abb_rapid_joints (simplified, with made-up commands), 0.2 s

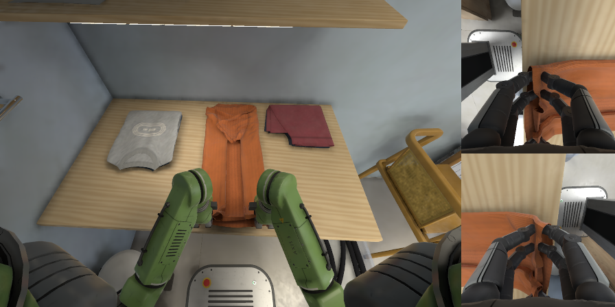R joints -24 -57 72 99 120 146 -35, 307 -105 62, 6 0 -100, -100 0 -6, 0, tips 18 -9 147, 18 7 148, -18 5 147, -18 -12 147. L joints -27 -51 68 100 115 152 -37, 309 86 63, 6 0 -100, 100 0 6, 0, tips 18 9 144, 18 -5 147, -18 -5 147, -18 11 147. Torso joints 658. Base. Head 0 54. Camera 103 0 715, 58 0 -81, 0 -100 0
T_ROB_R: MoveAbsJ [-23.6,-56.7,72.3,99.0,120.2,145.6,-35.2], v10, fine, tool0;
T_ROB_R: g_MoveTo 0.1;
T_ROB_R: Set_thumb [18.3,-8.9,147.1];
T_ROB_R: Set_index [18.4,7.2,147.7];
T_ROB_R: Set_middle [-18.4,5.5,147.3];
T_ROB_R: Set_ring [-18.4,-12.1,146.7];
T_ROB_L: MoveAbsJ [-27.3,-50.7,67.6,100.2,115.4,151.5,-36.6], v10, fine, tool0;
T_ROB_L: g_MoveTo 0.0;
T_ROB_L: Set_thumb [17.7,8.7,144.4];
T_ROB_L: Set_index [18.4,-4.5,146.8];
T_ROB_L: Set_middle [-18.4,-4.7,147.4];
T_ROB_L: Set_ring [-18.4,10.6,146.7];
Set_torso [657.8];
Set_base [0.0,0.0,0.0];
Set_head [-0.1,54.4];

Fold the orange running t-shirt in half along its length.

T_ROB_R: MoveAbsJ [-23.1,-56.7,74.9,98.1,118.8,146.7,-36.8], v100, fine, tool0;
T_ROB_R: g_MoveTo 0.0;
T_ROB_R: Set_thumb [18.3,28.2,121.4];
T_ROB_R: Set_index [18.4,-39.6,106.0];
T_ROB_R: Set_middle [-18.4,-41.3,105.6];
T_ROB_R: Set_ring [-18.4,36.1,108.6];
T_ROB_L: MoveAbsJ [-26.8,-51.0,70.6,99.0,114.0,152.6,-38.3], v80, fine, tool0;
T_ROB_L: Set_thumb [18.4,-22.6,123.6];
T_ROB_L: Set_index [18.4,40.6,106.6];
T_ROB_L: Set_middle [-18.4,43.2,104.7];
T_ROB_L: Set_ring [-18.4,-37.9,108.0];
Set_base [-0.2,0.0,0.0];
